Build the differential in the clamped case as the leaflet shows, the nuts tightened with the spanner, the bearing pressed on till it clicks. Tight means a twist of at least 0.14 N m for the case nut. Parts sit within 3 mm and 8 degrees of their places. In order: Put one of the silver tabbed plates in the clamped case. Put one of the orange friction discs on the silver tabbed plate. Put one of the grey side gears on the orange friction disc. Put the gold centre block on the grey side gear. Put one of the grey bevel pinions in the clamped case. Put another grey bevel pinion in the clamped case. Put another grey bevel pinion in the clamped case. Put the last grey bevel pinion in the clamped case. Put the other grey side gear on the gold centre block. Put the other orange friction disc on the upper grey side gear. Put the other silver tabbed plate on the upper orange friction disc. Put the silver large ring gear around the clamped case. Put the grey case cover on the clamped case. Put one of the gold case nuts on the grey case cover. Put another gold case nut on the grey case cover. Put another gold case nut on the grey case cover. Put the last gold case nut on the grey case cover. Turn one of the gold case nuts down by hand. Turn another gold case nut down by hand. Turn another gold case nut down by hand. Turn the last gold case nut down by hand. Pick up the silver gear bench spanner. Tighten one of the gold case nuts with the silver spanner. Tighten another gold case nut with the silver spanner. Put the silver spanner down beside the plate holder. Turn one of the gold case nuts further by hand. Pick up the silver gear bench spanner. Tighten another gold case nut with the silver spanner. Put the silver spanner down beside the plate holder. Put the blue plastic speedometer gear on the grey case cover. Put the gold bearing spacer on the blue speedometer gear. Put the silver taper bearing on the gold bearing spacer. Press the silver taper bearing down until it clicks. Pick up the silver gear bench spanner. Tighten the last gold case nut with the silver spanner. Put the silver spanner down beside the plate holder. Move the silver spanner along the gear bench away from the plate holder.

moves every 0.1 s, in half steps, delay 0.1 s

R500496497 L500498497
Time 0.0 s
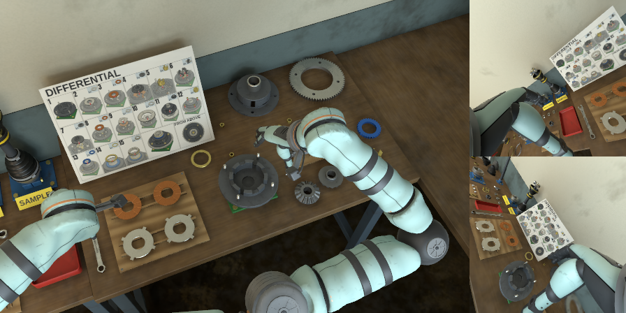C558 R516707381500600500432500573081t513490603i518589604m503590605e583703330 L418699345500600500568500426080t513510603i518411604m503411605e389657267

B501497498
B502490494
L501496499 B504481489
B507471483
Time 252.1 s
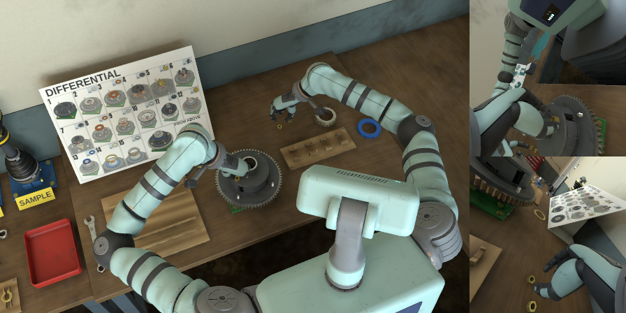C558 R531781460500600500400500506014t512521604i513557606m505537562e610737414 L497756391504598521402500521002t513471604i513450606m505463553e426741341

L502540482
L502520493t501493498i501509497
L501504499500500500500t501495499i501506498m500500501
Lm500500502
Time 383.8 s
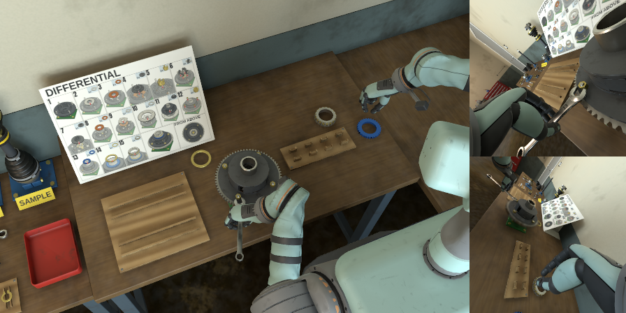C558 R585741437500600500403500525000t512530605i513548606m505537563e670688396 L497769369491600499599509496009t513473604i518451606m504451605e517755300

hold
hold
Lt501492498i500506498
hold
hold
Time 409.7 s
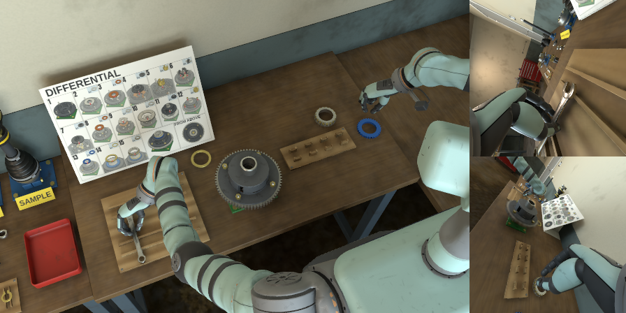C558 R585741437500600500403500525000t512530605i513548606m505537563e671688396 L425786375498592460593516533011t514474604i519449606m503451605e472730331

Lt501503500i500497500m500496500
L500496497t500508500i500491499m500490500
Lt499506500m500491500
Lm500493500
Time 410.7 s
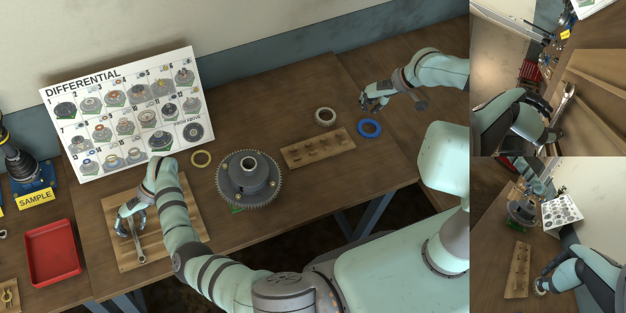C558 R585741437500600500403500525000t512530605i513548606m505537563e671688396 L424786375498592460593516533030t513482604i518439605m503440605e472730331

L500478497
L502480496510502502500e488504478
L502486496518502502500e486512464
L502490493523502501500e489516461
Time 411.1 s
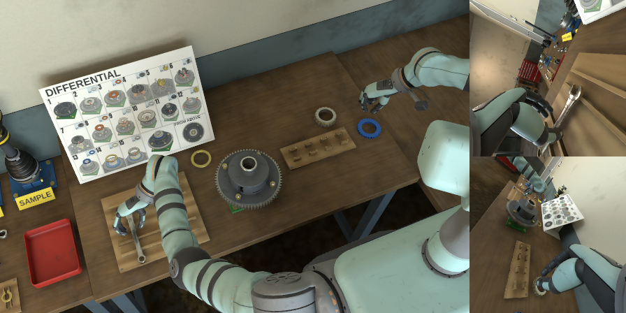C558 R585741437500600500403500525000t512530605i513548606m505537563e671688396 L425782375497594467593515533030t513482604i518439605m503440605e470732326

L502492493524502503500
L502492496524500503500
L502494496524500503500
L502494496524502503500
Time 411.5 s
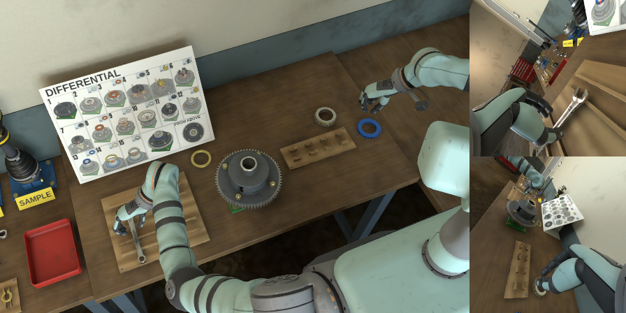C558 R585741437500600500403500525000t512530605i513548606m505537563e671688396 L425781375495599484593510535030t513482604i518439605m503440605e469735317

L500494494522502504500
L500494494520502504500
L502496496515502502500
L502496496508500500500
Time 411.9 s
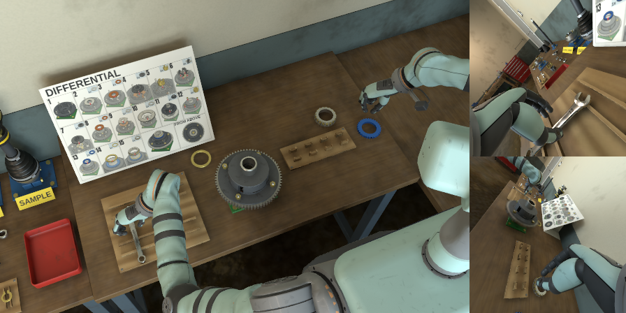C558 R585741437500600500403500525000t512530605i513548606m505537563e671688396 L425781374492600499594507534030t513482604i518439605m503440605e468737309

hold
hold
hold
hold
L499508499t500498500i500502500m500502500
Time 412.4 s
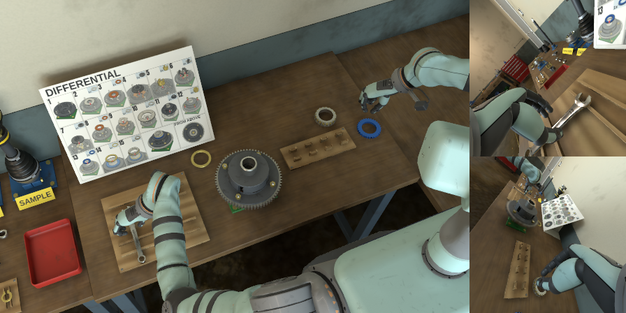C558 R585741437500600500403500525000t512530605i513548606m505537563e671688396 L425781374492600500593507535030t513482604i518439605m503440605e468737309

L499520499t500496500m500501500
L500522497t500498500
L500520497t500497500i500501500e494496500
L500516497t499501500m500501500
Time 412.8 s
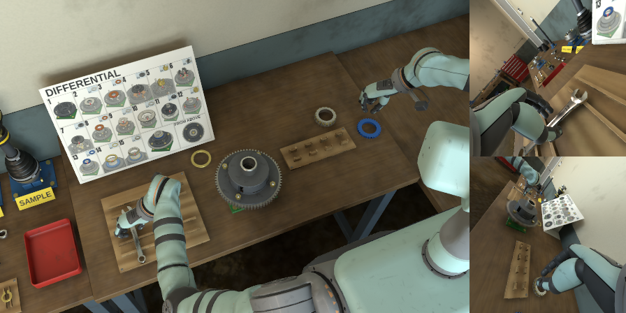C558 R585741437500600500403500525000t512530605i513548606m505537563e671688396 L425786374492600500594507535025t513479604i518441605m503441605e467737309

L499510499
hold
hold
L500504497t500502501
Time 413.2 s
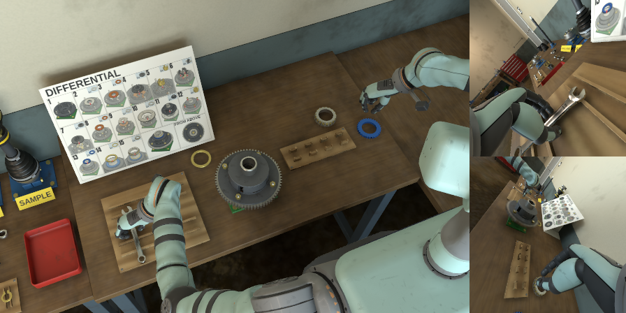C558 R585741437500600500403500525000t512530605i513548606m505537563e671688396 L425787374492600501593507535024t513479604i518442605m503442605e467737309

hold
Lt500503501
L500500497500500500500
L500498497
L501496499
Lt500503500
hold
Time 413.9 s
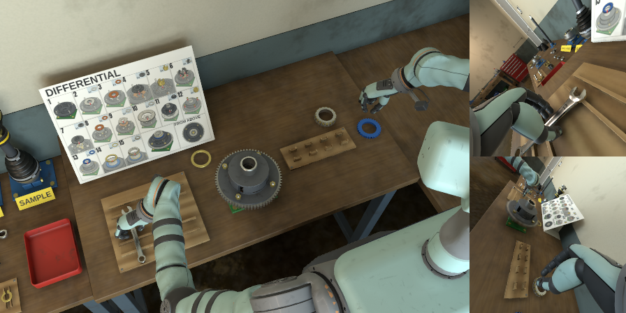C558 R585741437500600500403500525000t512530605i513548606m505537563e671688396 L424786374493600501594507535025t513480605i518442605m503442605e467737309

Lt500502500
Lt500498500i500502500m500502500
Lt500490500i500508500m500507500
Lt500496500i500503500m500501501
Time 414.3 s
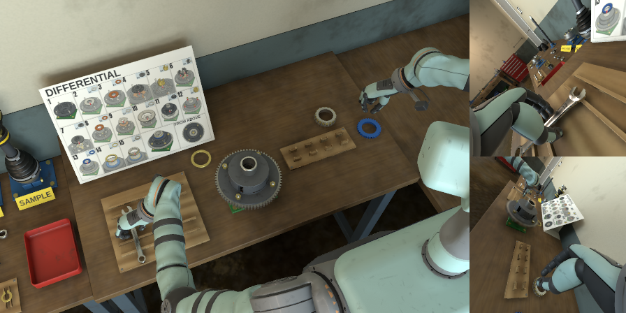C558 R585741437500600500403500525000t512530605i513548606m505537563e671688396 L425786374493600501594507535022t513479605i518444605m503444605e467737309

Lt500494499i500503499m500501500
Lt500497500i500503500m500503500
Lt500496500m500505500
Lt500497500i500503500m500505500
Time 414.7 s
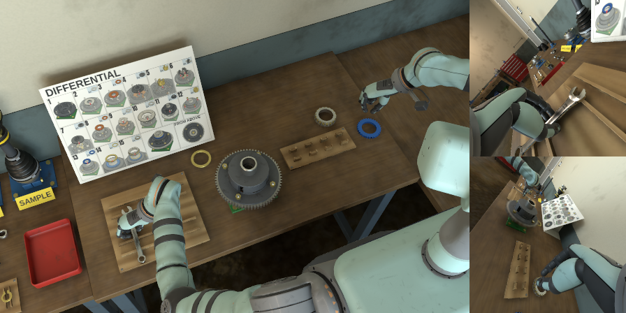C558 R585741437500600500403500525000t512530605i513548606m505537563e671688396 L425786374493600501594507535012t513473605i518448605m503448605e467737309

Lt500499500i500501500m500499500
Lt500495498i500503499m500500499
Lt501492498i500504499m500501499
Li500504498
Li500505498m500503499
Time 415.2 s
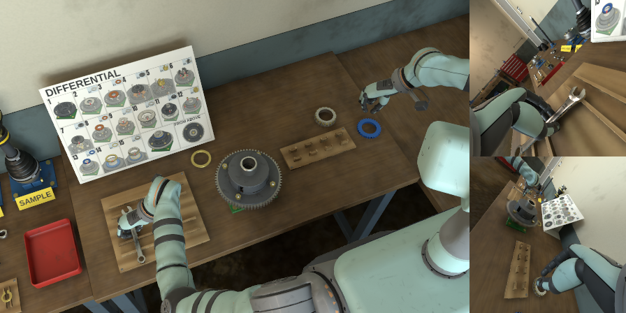C558 R585741437500600500403500525000t512530605i513548606m505537563e671688396 L425786374493600501593507535010t513471604i518449605m503448605e467737309

Li500506498
hold
Lt500493498
hold
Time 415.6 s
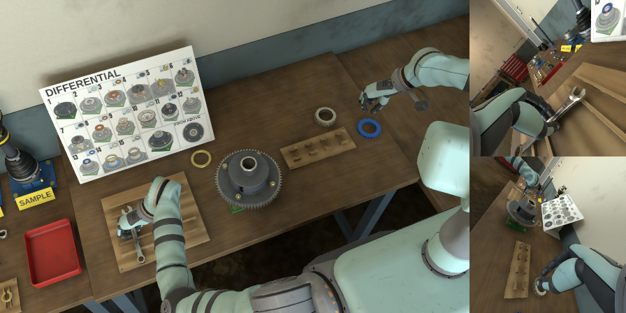C558 R585741437500600500403500525000t512530605i513548606m505537563e671688396 L425786374493600501594507535009t513472604i518450605m503449605e467737309

L499492499
L499486499
L501482499
L501484499
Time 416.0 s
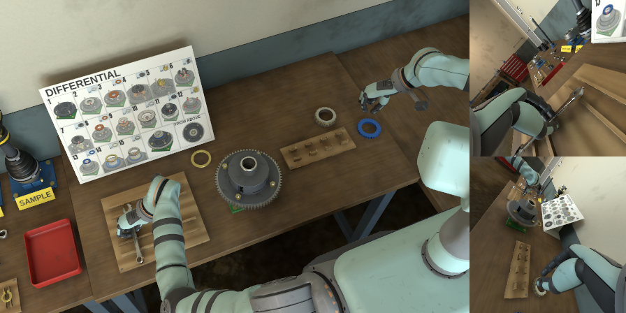C558 R585741437500600500403500525000t512530605i513548606m505537563e671688396 L424785374493600501593507535002t513467603i518453604m503451604e467737309

L501488499m500501500
hold
Lt501497499
hold
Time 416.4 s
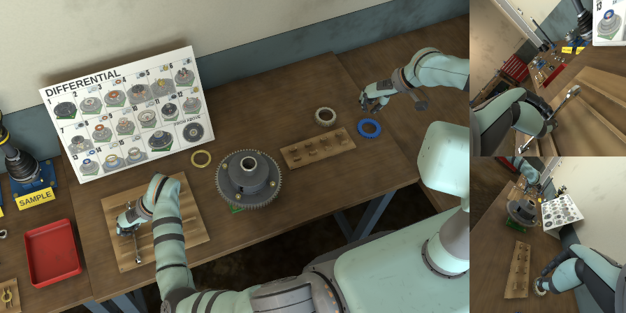C558 R585741437500600500403500525000t512530605i513548606m505537563e671688396 L425783374493600501594507535001t513467603i518453604m503451604e467737309

hold
L500500497m500501500
L499504496
L497506497
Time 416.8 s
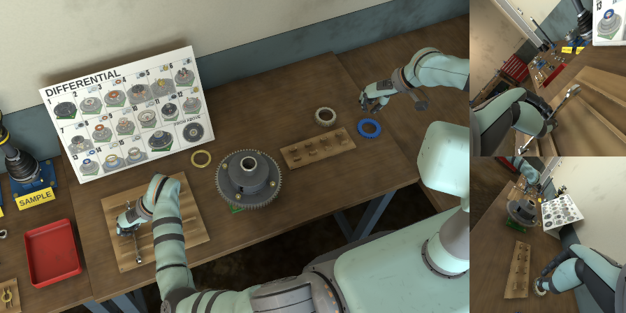C558 R585741437500600500403500525000t512530605i513548606m505537563e671688396 L424784374493600501593507535001t513466603i518453604m503451604e467737309

L499506499
hold
L500498497
hold
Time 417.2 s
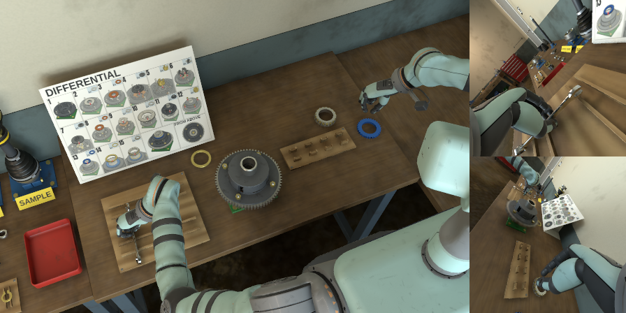C558 R585741437500600500403500525000t512530605i513548606m505537563e671688396 L424785374493600501593507535001t513466603i518453604m503451604e467737309

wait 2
Lt500499500i500501500
Lt501500500i500501500
Lt500501500i500499500m500499500
Lt500502500i500498500m500498500
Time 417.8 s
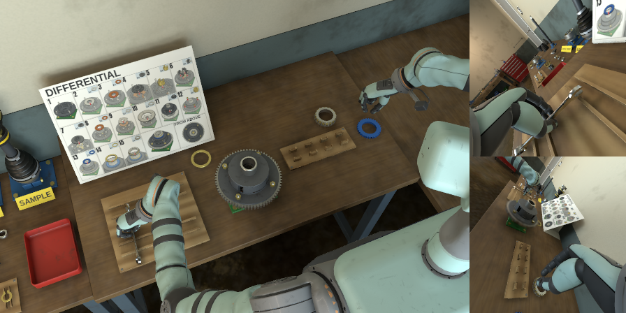C558 R585741437500600500403500525000t512530605i513548606m505537563e671688396 L424785374493600501593507535002t513467603i518453604m503451604e467737309

Lt500502500i500497500m500497500
Lt500503500i500497500m500496500
Lt500510501i500490501m500491501
Lt500513501i500489501m500490501
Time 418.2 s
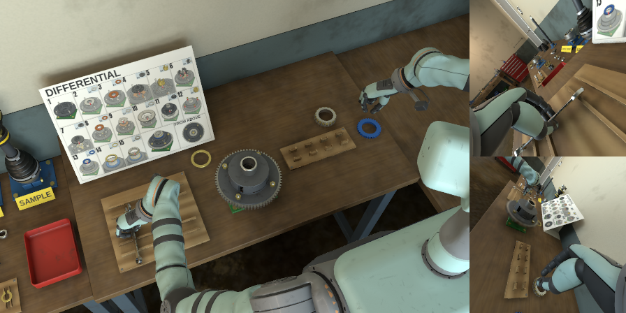C558 R585741437500600500403500525000t512530605i513548606m505537563e671688396 L424785374492600501593507535009t513470603i518450604m503447604e467737309

Lt500511501i500491501m500492501
Lt500507500i500495500
Li500497500m500498500
hold
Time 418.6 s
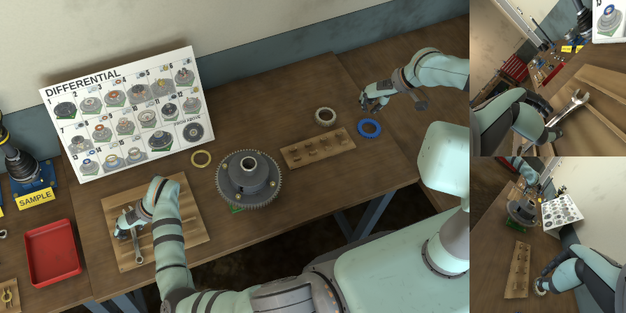C558 R585741437500600500403500525000t512530605i513548606m505537563e671688396 L424785374493600501593507535031t513482604i518439605m503438606e467737309

hold
hold
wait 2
L504490499
L506482500
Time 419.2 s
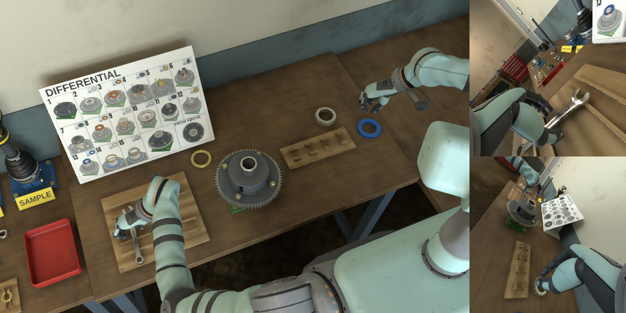C558 R585741437500600500403500525000t512530605i513548606m505537563e671688396 L424785374493600501593507535033t513483604i518438605m503438605e467737309

L506478500
L507478499
hold
hold
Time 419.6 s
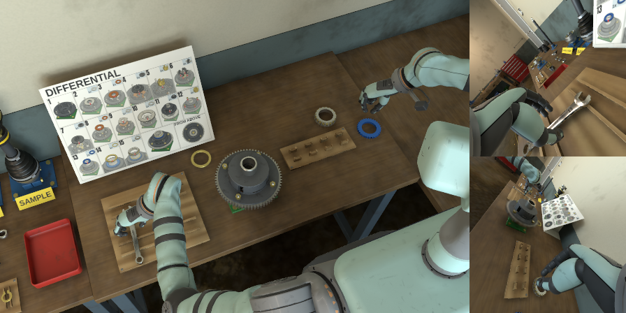C558 R585741437500600500403500525000t512530605i513548606m505537563e671688396 L425781374492600501594507535033t513483604i518438605m503438605e468738309

hold
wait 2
L497504497499504499500t500499500i500501500m500501499
L495512497499508499500t500496500i500502500m500502499
L495516497500508500500t500499500m500502500
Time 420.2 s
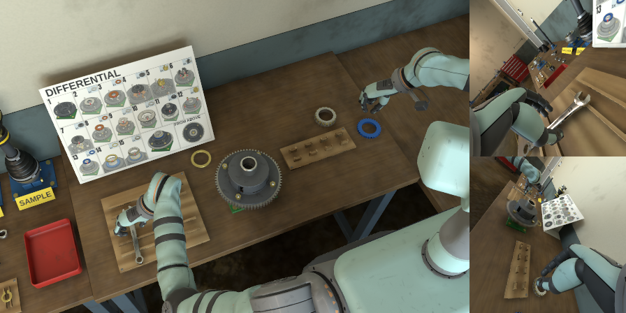C558 R585741437500600500403500525000t512530605i513548606m505537563e671688396 L425782374493600500594507533032t513483604i518438605m503438605e467737308

L496514496501506501500t500499500m500500501
L497510497t500495500i500503500m500501500
L500506497t500501500i500499500m500501500
Lt500497500i500502500m500502500
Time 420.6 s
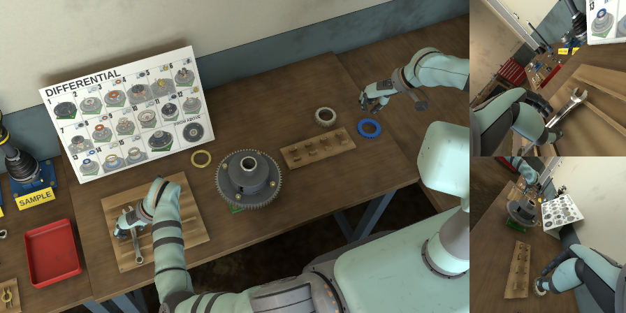C558 R585741437500600500403500525000t512530605i513548606m505537563e671688396 L424786374492600500595507529026t513479604i518441605m503439605e466737307

Lt500501500i500501500
Lt500497500
Lt500493499i500504499m500502499
Lt500501500i499500500m500501500
